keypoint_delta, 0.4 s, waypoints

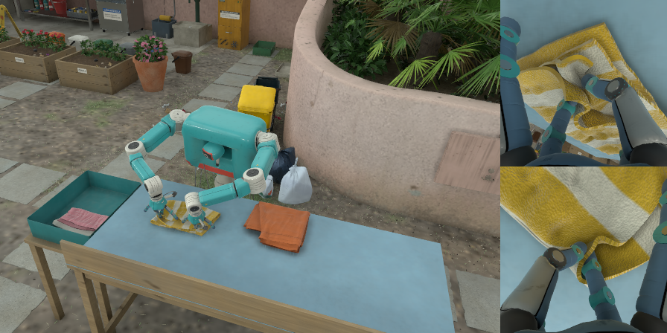R -380 1262 1480, 6 98 17, -29 18 -94, 0, tips 0 -4 124, 85 0 117, 0 4 127, -86 0 116. L -186 1260 1417, 5 93 37, -17 37 -91, 4, tips 0 6 124, 75 0 122, 0 -12 125, -78 0 121. Base. Camera 2095, 3 54 84, 100 -5 0

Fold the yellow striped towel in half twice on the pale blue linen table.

R499495498500498501500499502t500526480i491500505m500459467r507500504 L500495502501500500499504492t500475482i500500500m500537469r500500500 B500500500
